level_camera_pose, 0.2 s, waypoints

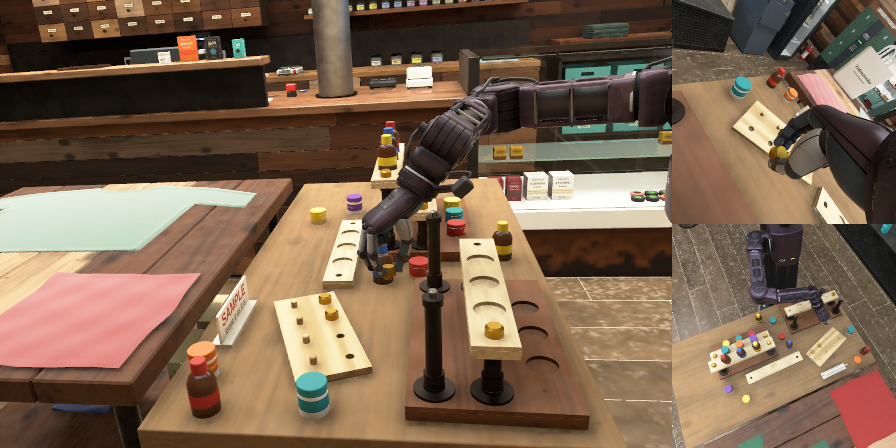R 52 347 753, -1 100 -1, -98 -1 -21, 15, tips 13 23 104, 20 50 105, 5 53 105, -8 33 49, -18 34 44. Base. Camera 477, -2 34 94, 100 7 0
R513587438499600499402499479015t500500500i500500500m500500500r500500500l500500500 B500500500

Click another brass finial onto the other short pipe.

R526582441501600500404501471001t501518494i499493497m500491496r500501499
